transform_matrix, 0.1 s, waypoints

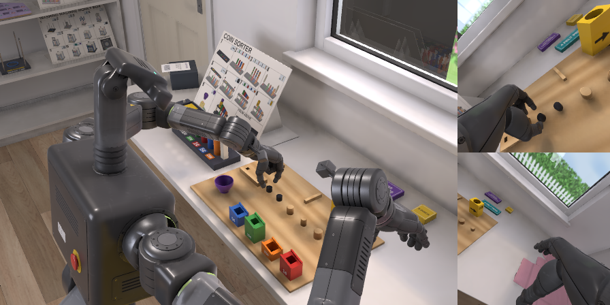R 419 -396 273, 0 0 -100, 100 0 0, 96, tips 15 -12 123, 21 106 124, 4 106 125, -13 107 122, -28 104 102. L 550 152 42, 0 0 -100, -100 0 0, 15, tips 15 -26 124, 16 -68 125, 6 -43 74, -10 -40 66, -21 -39 60. Base. Camera -201 -881 985, 43 72 -55, 85 -53 -3
right matrix: 0.001 1.000 -0.002 0.419 1.000 -0.001 0.001 -0.396 0.001 -0.002 -1.000 0.273; gripper: 0.096; thumb: 0.015 -0.012 0.123; index: 0.021 0.106 0.124; middle: 0.004 0.106 0.125; ring: -0.013 0.107 0.122; little: -0.028 0.104 0.102
left matrix: -0.003 -1.000 0.000 0.550 -1.000 0.003 0.000 0.152 0.000 0.000 -1.000 0.042; gripper: 0.015; thumb: 0.015 -0.026 0.124; index: 0.016 -0.068 0.125; middle: 0.006 -0.043 0.074; ring: -0.010 -0.040 0.066; little: -0.021 -0.039 0.060
base: 0.000 0.000 0.000

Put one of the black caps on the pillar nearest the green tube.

right matrix: 0.001 1.000 -0.001 0.419 1.000 -0.001 0.000 -0.396 0.000 -0.001 -1.000 0.274
left matrix: -0.003 -1.000 -0.002 0.550 -1.000 0.003 0.001 0.152 -0.001 0.002 -1.000 0.027; gripper: 0.007; thumb: 0.015 -0.030 0.124; index: 0.016 -0.062 0.126; middle: 0.006 -0.043 0.075; little: -0.022 -0.039 0.060
